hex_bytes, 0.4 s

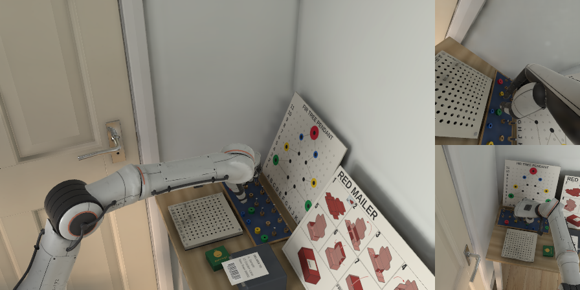R 51 1097 1180, 22 97 9, -10 -7 99, 2, tips 21 49 177, 22 84 179, 9 62 105, -14 57 94, -30 56 83. Base. Camera 1169, -1 61 79, 100 2 0

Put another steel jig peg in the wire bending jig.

6188668C57F17D87FAFAC8008008008008008008008008008008008007FA7F3805800800800
